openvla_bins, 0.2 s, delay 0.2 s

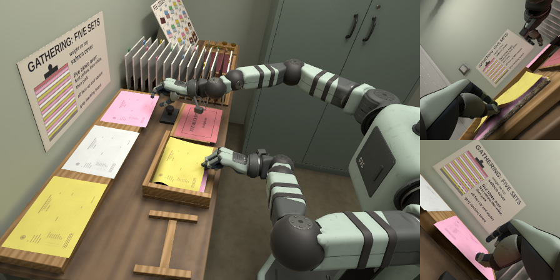R -177 -136 980, -72 48 50, -68 -63 -37, 16, tips 13 19 105, 13 59 105, 5 37 62, -8 34 55. L -10 71 807, -80 38 46, 59 64 50, 0, tips 12 -33 106, 14 -45 106, 5 -37 58, -8 -35 52. Base. Camera 610, 11 -77 -63

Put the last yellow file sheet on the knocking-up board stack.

128 128 128 128 128 128 52 128 128 128 128 128 128 128 128 128 128 128 128 132 129 127 124 135 122 27 128 133 128 127 121 128 128 128 128 128 128 128 128 128 128
